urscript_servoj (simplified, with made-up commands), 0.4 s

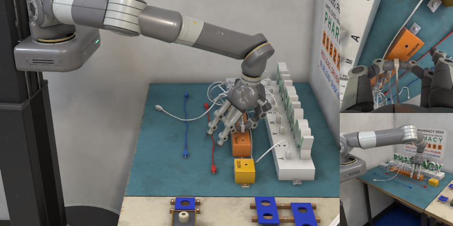R joints 43 81 65 78 139 -85 14, 665 -55 852, -13 10 -99, -78 -62 5, 6, tips 0 -16 156, 30 95 176, 0 13 159, -30 95 176. Torso joints 837. Base. Camera 751 -1593 1660, -18 88 -44, 98 19 -3
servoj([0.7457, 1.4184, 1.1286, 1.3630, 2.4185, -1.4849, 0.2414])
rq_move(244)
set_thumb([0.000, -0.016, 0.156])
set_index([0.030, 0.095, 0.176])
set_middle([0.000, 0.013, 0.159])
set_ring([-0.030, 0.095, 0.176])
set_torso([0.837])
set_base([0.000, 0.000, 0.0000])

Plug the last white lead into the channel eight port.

servoj([0.7399, 1.4355, 1.1181, 1.3511, 2.4072, -1.4735, 0.2329])
rq_move(255)
set_thumb([0.000, -0.001, 0.148])
set_middle([0.000, -0.012, 0.144])
set_base([0.000, 0.000, -0.0004])
